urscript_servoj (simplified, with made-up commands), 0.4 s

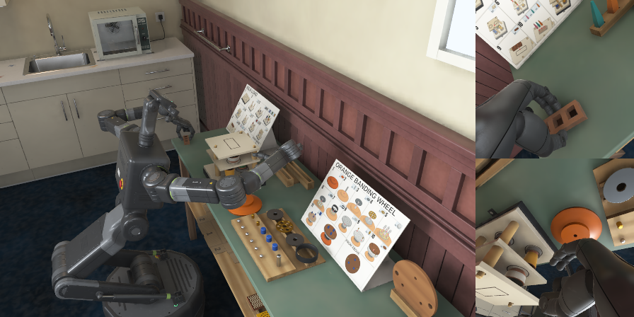R joints 122 50 -97 72 -33 103 -80, 514 -203 202, -43 90 -9, -7 -13 -99, 52, tips 15 13 124, 24 80 125, 6 81 125, -10 41 66, -22 39 59. L joints 110 114 -91 118 94 -56 -8, 378 495 22, -1 0 -100, -98 19 1, 32, tips 16 -26 123, 24 -72 125, 6 -73 125, -10 -40 65, -21 -39 59. Torso joints 115. Base. Camera -83 -1591 1120, 30 81 -51, 93 -37 -4
right: servoj([2.1379, 0.8740, -1.6848, 1.2496, -0.5762, 1.8026, -1.4026])
right: rq_move(117)
right: set_thumb([0.015, 0.013, 0.124])
right: set_index([0.024, 0.080, 0.125])
right: set_middle([0.006, 0.081, 0.125])
right: set_ring([-0.010, 0.041, 0.066])
right: set_little([-0.022, 0.039, 0.059])
left: servoj([1.9155, 1.9837, -1.5957, 2.0584, 1.6438, -0.9783, -0.1376])
left: rq_move(170)
left: set_thumb([0.016, -0.026, 0.123])
left: set_index([0.024, -0.072, 0.125])
left: set_middle([0.006, -0.073, 0.125])
left: set_ring([-0.010, -0.040, 0.065])
left: set_little([-0.021, -0.039, 0.059])
set_torso([0.115])
set_base([0.000, 0.000, 0.0000])

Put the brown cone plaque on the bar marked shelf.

right: rq_move(116)
right: set_thumb([0.015, 0.014, 0.124])
right: set_little([-0.021, 0.039, 0.059])
left: servoj([1.9115, 1.9837, -1.6041, 2.0587, 1.6395, -0.9655, -0.1384])
left: rq_move(171)
left: set_thumb([0.015, -0.021, 0.124])
left: set_index([0.023, -0.067, 0.126])
left: set_middle([0.006, -0.068, 0.125])
left: set_ring([-0.010, -0.040, 0.067])
left: set_little([-0.021, -0.039, 0.060])
set_base([0.000, 0.000, -0.0001])
